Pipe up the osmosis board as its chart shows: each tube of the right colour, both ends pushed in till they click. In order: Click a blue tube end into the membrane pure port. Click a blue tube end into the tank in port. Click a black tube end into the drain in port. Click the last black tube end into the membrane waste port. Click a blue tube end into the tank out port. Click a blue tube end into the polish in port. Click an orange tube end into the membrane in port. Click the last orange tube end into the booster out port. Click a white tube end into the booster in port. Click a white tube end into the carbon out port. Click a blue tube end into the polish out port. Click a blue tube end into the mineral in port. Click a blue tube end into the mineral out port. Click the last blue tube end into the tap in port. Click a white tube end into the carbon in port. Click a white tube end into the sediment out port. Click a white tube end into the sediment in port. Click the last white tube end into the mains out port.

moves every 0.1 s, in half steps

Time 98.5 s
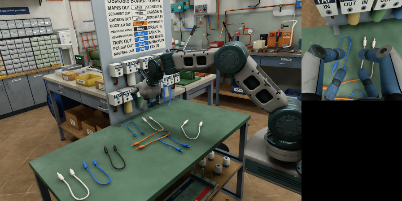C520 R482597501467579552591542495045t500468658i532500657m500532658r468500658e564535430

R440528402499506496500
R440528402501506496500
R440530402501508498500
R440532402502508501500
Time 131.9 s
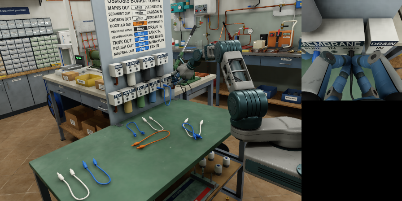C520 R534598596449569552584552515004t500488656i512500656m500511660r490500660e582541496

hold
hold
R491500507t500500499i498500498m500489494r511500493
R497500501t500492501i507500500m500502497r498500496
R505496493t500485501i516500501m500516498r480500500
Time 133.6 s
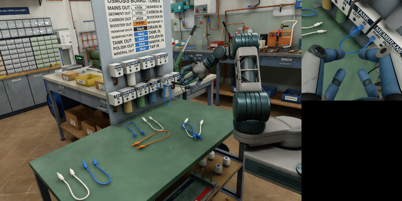C520 R542591557425561526548523584045t500468657i532500658m500533657r468500657e595534479

R501534379508448518500e528508504
R498536380499456521500e522496516
R497536384491460518500e515490523
R497536390485458505500e504488529
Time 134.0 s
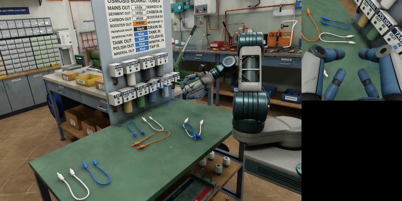C520 R542597531413550502516525595045t500468657i532500658m500533657r468500657e599533480

R495534401485452488500e488486532
R493532413489442477500e474486535
R492530421493436472500e464488540
R494530434496434469500
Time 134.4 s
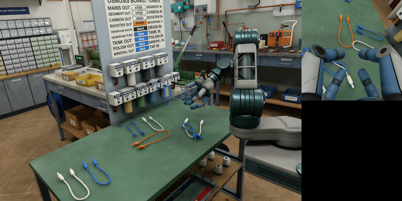C520 R540604511426559467483532593045t500468657i532500658m500533657r468500657e595530486

R494528445501432468500e452492538
R494524453504432472500e450490537
R493524459505432474500e449494530
R494526464505432474500e446504527
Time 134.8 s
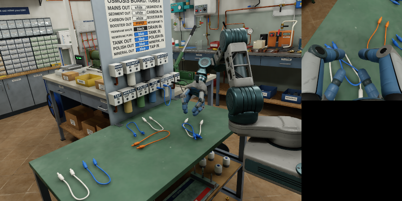C520 R540610500463572441448537577045t500468657i532500658m500533657r468500657e585529493

R493526466504434476500
R494526476503440480500
R493524483502450482500
R495516490502470490500
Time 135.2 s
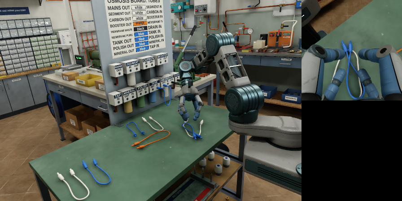C520 R540616494503576435426545550045t500468657i532500658m500533657r468500657e573533498

R499506497501490496500
hold
hold
R502506484502504501500t500505500i495500500m500495500r504500500
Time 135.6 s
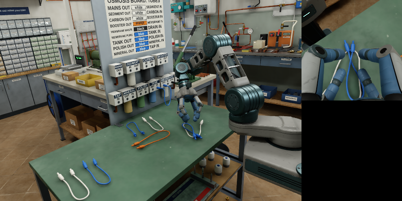C520 R540617494507576436425546547045t500468657i532500658m500533657r468500657e571534498

R505514468504510501500
R506518460506512502500t500505500i495500500m500495500r504500500
R506524466506514500500t500505500i495500500m500495500r504500500
R506530472506514500500i496500500m500495500r504500500
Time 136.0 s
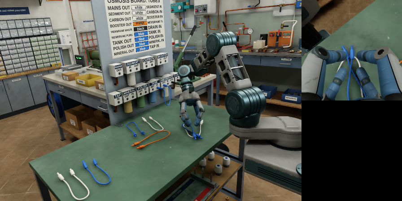C520 R541621487501578437428544554034t500474657i527500658m500527658r472500657e572530486

R506534477508510501500r504500500
R504534484506506500500t500503499i495500498m500496498r504500499
R503532492t500505500i495500500m500495500r504500500
R500522500i495500500r504500500
